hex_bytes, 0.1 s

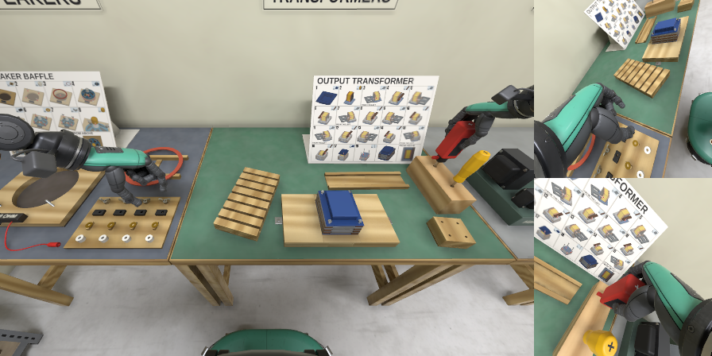R 548 340 470, 0 100 0, -2 0 100, 36, tips 15 22 124, 22 73 126, 4 73 126, -12 66 122, -28 68 109. L -265 351 281, 12 99 -12, -70 -1 -71, 26, tips 15 -18 125, 15 -75 126, 6 -43 74, -10 -40 66, -22 -39 60. Base. Head 0 42. Camera 517, 0 73 68, 100 0 0

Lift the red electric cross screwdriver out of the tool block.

7FF8007E7800800800C75800800800800800800800800800800800800800800800800800800800800800BB2800800800800800800800800800800800800800800800800800800800800
